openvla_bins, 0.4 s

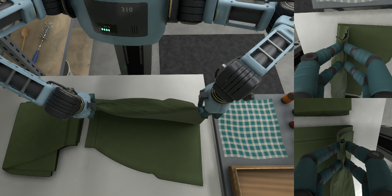R -218 30 710, 1 7 100, 2 -100 7, 1, tips 18 -9 130, 19 8 132, -19 8 132, -19 -9 131. L 193 29 608, 1 30 95, -4 95 -30, 0, tips 18 7 132, 19 -9 132, -19 -8 132, -19 9 132. Base. Camera 790, 0 -41 -91

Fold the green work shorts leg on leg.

127 145 133 136 128 128 0 128 128 128 128 128 128 128 128 128 128 128 128 126 157 141 139 129 129 0 128 128 128 128 128 128 128 128 128 128 128 128 128 128 128
